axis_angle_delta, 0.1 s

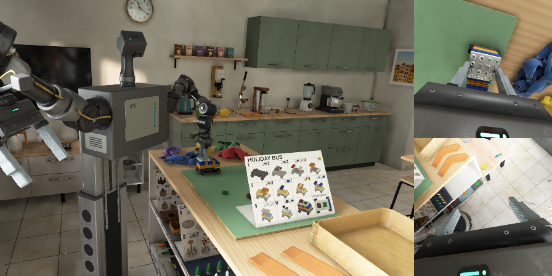R 456 -672 490, 49 27 -83, 40 -91 -6, 110. L 134 549 114, 0 0 -100, -77 64 0, 56. Base. Camera 975 -1013 702, -45 85 -26, 88 48 5

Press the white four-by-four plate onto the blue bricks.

right position: 0.0 0.0 0.0
left position: 0.0 0.1 -0.1; gripper: 4.7
base: 0.0 0.0 0.0
